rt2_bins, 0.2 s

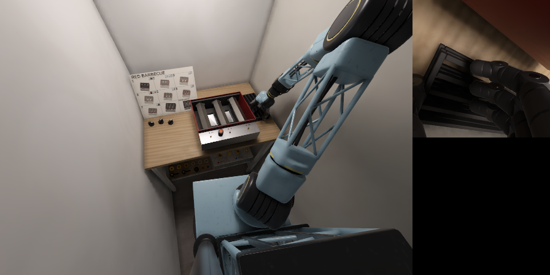R 674 -252 53, 24 20 -95, 76 58 31, 67, tips 0 -96 173, 30 -5 165, 0 -6 165, -30 -6 165. Base. Camera 8 194 795, 53 -7 -84, -13 -99 0

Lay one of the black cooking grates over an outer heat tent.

0 144 130 129 128 128 128 177 128 135 129 128 128 128 128 128 128 128 128 128 128 128 128
